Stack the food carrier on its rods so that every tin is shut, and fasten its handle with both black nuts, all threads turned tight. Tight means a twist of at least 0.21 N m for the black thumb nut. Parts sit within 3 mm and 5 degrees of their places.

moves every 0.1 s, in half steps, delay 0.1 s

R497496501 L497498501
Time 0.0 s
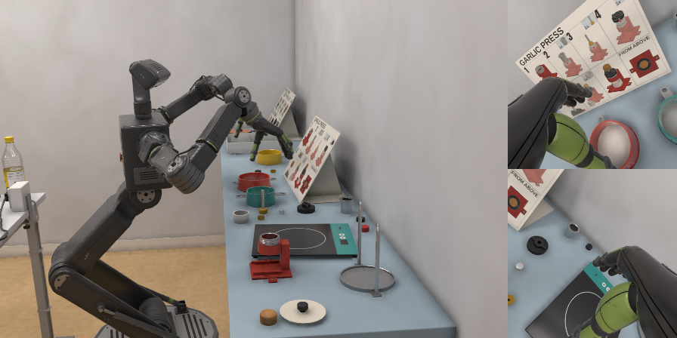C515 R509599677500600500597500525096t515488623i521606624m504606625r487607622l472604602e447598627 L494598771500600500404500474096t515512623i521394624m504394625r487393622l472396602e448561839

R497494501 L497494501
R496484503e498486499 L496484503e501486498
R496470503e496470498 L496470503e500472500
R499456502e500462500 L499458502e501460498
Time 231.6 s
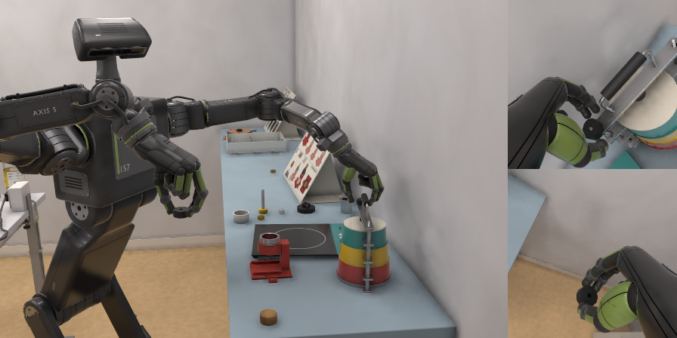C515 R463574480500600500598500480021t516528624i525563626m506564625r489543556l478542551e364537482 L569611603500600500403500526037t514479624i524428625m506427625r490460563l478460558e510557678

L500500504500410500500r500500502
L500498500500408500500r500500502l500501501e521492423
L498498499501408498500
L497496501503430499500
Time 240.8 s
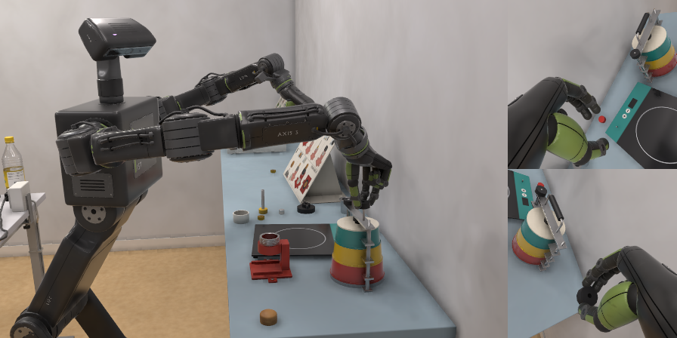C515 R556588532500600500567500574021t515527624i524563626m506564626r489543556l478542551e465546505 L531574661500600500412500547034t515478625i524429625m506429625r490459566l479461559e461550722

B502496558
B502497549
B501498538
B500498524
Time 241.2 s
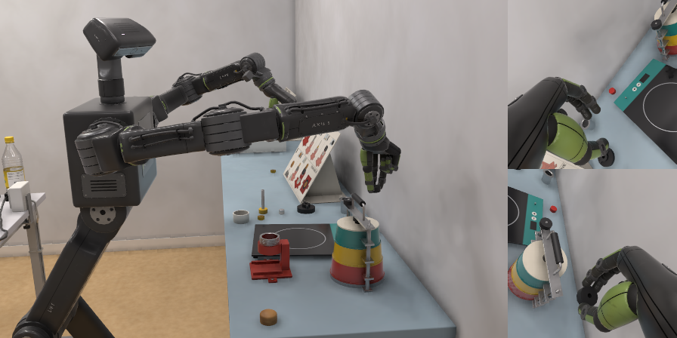C515 R567588558500600500554500584021t515527624i524563626m506564626r489543556l478542551e482546517 L520574681500600499405500531034t515478625i524429625m506429625r490459566l479461559e439550730

B500499511
Rt504522493
hold
hold
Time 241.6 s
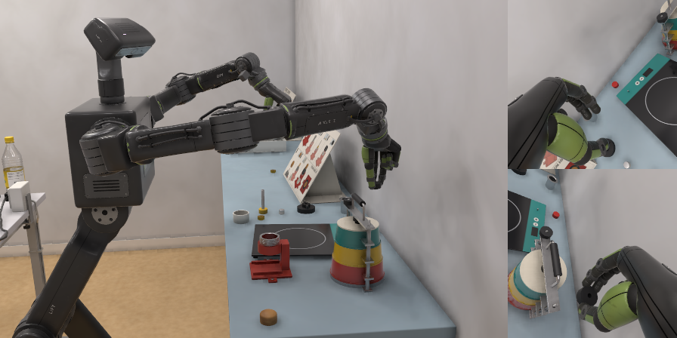C515 R568588563500600500551500586021t516527624i524563626m506564626r489543556l478542551e486546520 L517574684500600500404500528034t515478625i524429625m506429625r490459566l479461559e433550731

hold
hold
R497522501
R499548502
R499560502
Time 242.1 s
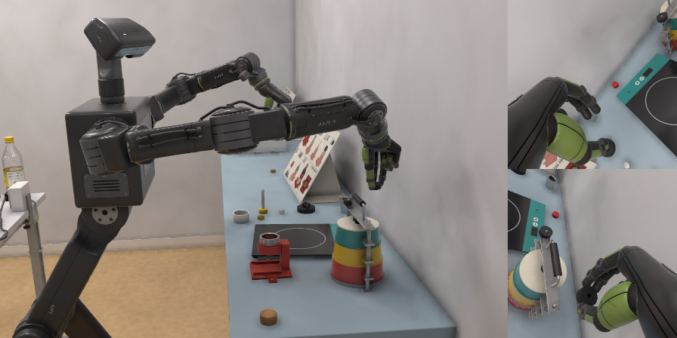C515 R568590563500600500551499586021t516527624i524563626m506564626r489543556l478542551e486547520 L517574684500600500404500528034t515478625i524429625m506429625r490459566l479461559e433550731

R499554502t502523492
R497532501
hold
hold
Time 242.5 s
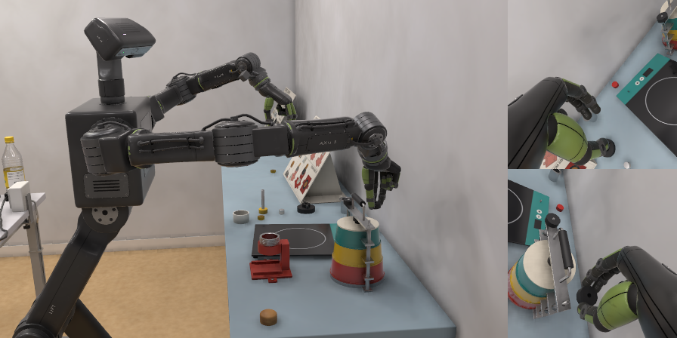C515 R569602564500600500551500586021t516528624i524563626m506564626r489543556l478542551e487553519 L518574684500600500404500528034t515478625i524429625m506429625r490459566l479461559e433550731

hold
R488512496502500501500
R480526495503500504500
R482530496
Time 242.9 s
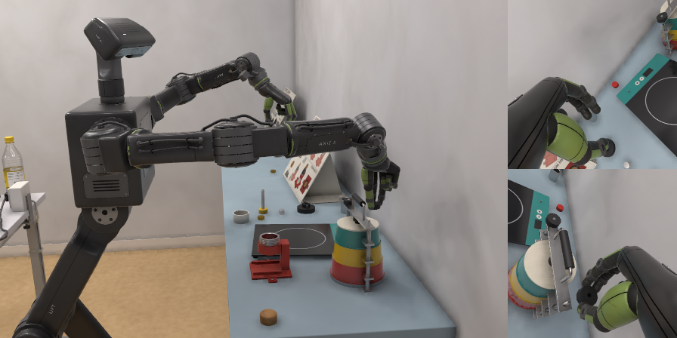C515 R567604564500600501551499586021t516528624i524563626m506564626r489543556l478542551e486554517 L517574685500600500404500528034t515478625i524429625m506429625r490459566l479461559e433550731

R488524496e500506496
R494514499
hold
hold
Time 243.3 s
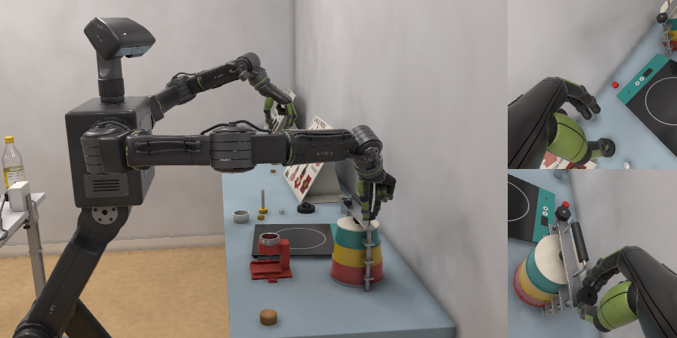C515 R565608563499600501551499586021t516528624i524563626m506564626r489543556l478542551e486555515 L517574684500600500404500528034t515478625i524429625m506429625r490459566l479461559e433550731

R496498498
hold
R497498496503500499500t501523492i498486495
R496500498
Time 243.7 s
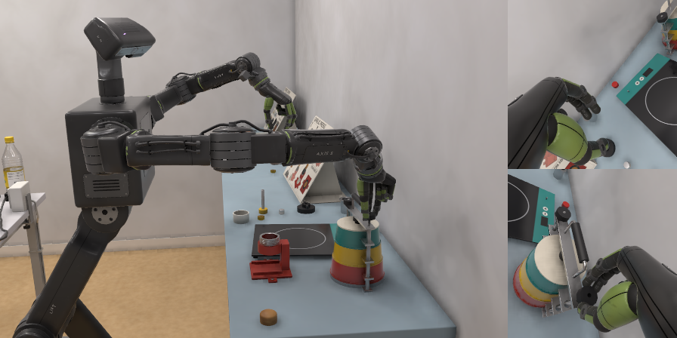C515 R565608563499600502551499586021t516528624i524563626m506564626r489543556l478542551e485555515 L517574684500600500404500528034t515478625i524429625m506429625r490459566l479461559e433550731

R496506498
R496508498
R496504498
R496500498
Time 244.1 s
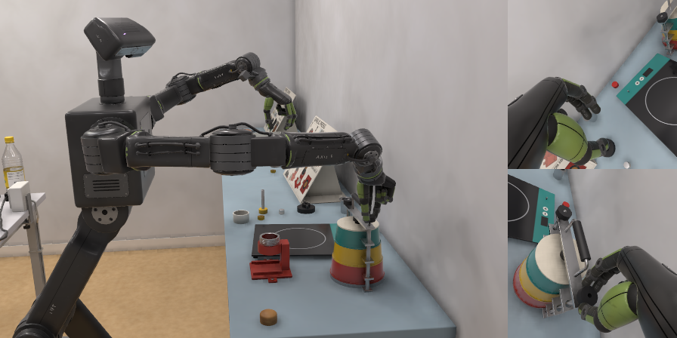C515 R565610563499600503551498586021t514528624i525563626m506564626r489543556l478542551e485556515 L517574684500600500404500528034t515478625i524429625m506429625r490459566l479461559e433550731

hold
hold
R496502498
R496506498
R496508498501500498500
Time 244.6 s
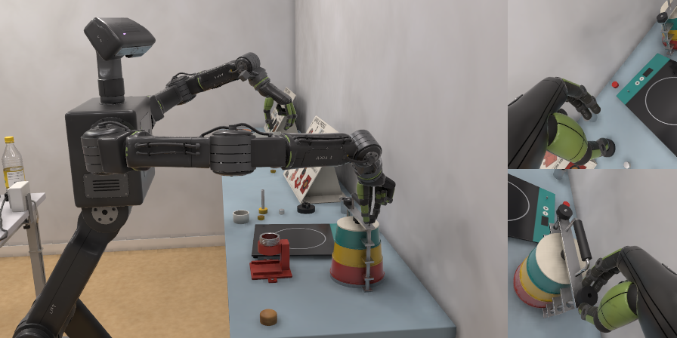C515 R565611563499600503551498586021t514528624i525563626m506564626r489543556l478542551e485556515 L517574684500600500404500528034t515478625i524429625m506429625r490459566l479461559e433550731

R496506498501506498500t503518495i498490497m500491497
R499502497500532500500t501506499i499497499m500497499
R497498496500560500500t500501500i500499500m500499500
R497498496501570498500t500501500i500499500e484442483
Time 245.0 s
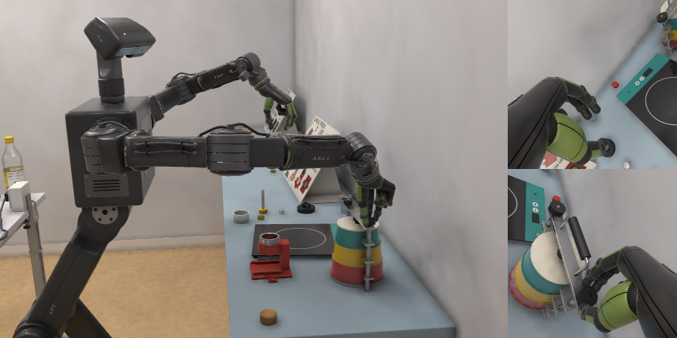C515 R565612563500600503565498576022t514527624i525563626m506565626r489543556l478542551e484556512 L517574684500600500404500528034t515478625i524429625m506429625r490459566l479461559e433550731

R497498496501566498500
R499498497500564500500
R498500499502564501500
R496498498502566501500t501503499e505456538
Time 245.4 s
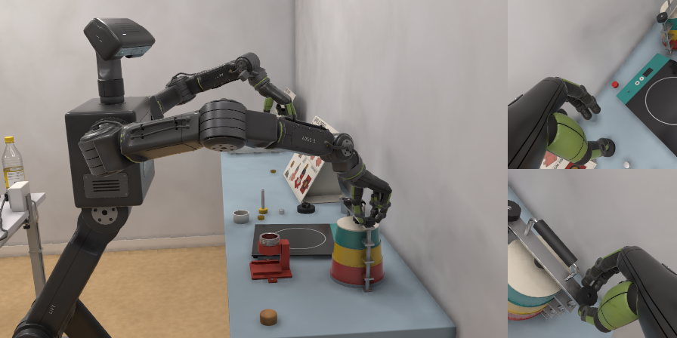C515 R565612563501600502593498536024t514526624i526564626m506566626r489543556l478542551e482542512 L517574684500600500404500528034t515478625i524429625m506429625r490459566l479461559e433550731

R497498496502566501500i499497499m500497499e510488530
R497498496502568501500t501503499e513512522
R496498496500578500500t502502500i498495499m500496498r501498510l501498509e521522535
R496500496500598500500t501506499i498494498m500495498r501498509l501498508e529528559
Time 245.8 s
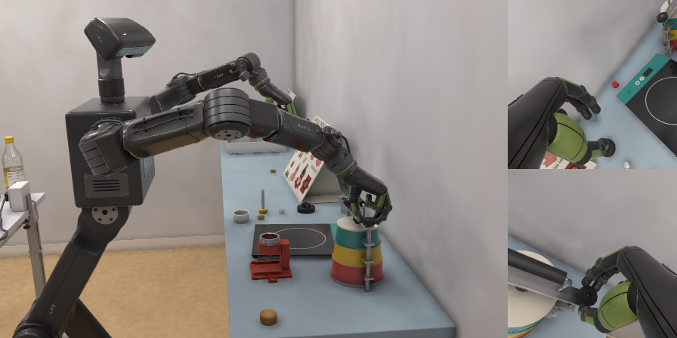C515 R565612563502600502599498485023t514526624i526564626m506565626r490542556l478541551e483538518 L517574684500600500404500528034t515478625i524429625m506429625r490459566l479461559e433550731

R495498497502606501500t500503499i499497499m500498499r500500502l500500502
R495498497502600501500t499501500i501501500m500501501r499501496l499502494
R495500497500572500500t499498500i501503500m500503501r499502493l500501496
R495498497499532502500t500496500i500505500m500505500
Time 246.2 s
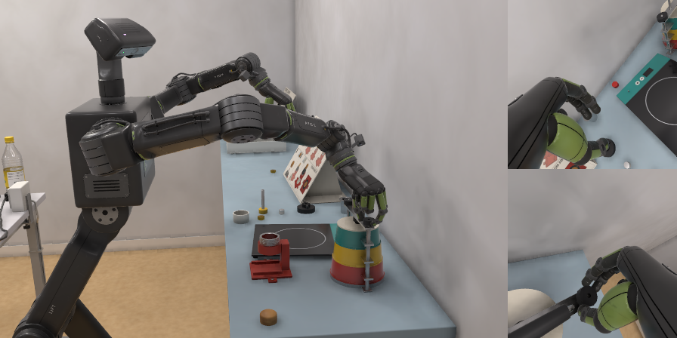C515 R565612563503600500564498423025t514525624i526564626m506566626r490542560l478541553e489543532 L518574685500600500404500528034t515478625i524429625m506429625r490459566l479461559e433550731

R495498497499508502500t501494500i500509500m500507500r500500499
Rt501498500i499507499m500505499r500498504l501499502
Ri498503499m500502499r500500504l501499504
Ri498499500r500500504
